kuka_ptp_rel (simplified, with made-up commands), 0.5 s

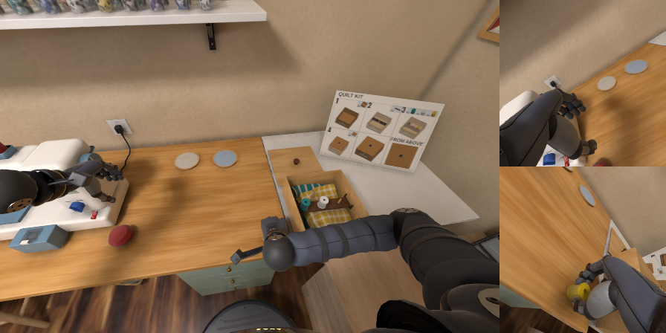R joints 42 36 -94 127 3 -100 85, 358 -118 27, 0 -21 -98, 100 1 0, 25, tips 15 26 124, 24 65 126, 7 66 126, -10 40 66, -21 40 60. L joints 33 84 -39 126 53 -51 53, 488 324 226, 13 -14 -98, -99 1 -14, 54, tips 15 -12 125, 21 -81 125, 4 -81 125, -13 -82 122, -28 -84 109. Torso joints 698. Base. Head -8 48. Camera 128 -11 658, 66 -9 -74, -14 -99 0

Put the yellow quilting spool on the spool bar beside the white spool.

R: GRIP(7.1)
R: SET_thumb({thumb_x 1.6, thumb_y 16.8, thumb_z -5.0})
R: SET_index({index_x -0.8, index_y -6.9, index_z -2.9})
R: SET_middle({middle_x -0.9, middle_y -7.3, middle_z -3.3})
R: SET_ring({ring_x 0.0, ring_y 0.0, ring_z -4.6})
R: SET_little({little_x 0.3, little_y 0.0, little_z -3.1})
L: GRIP(54.3)
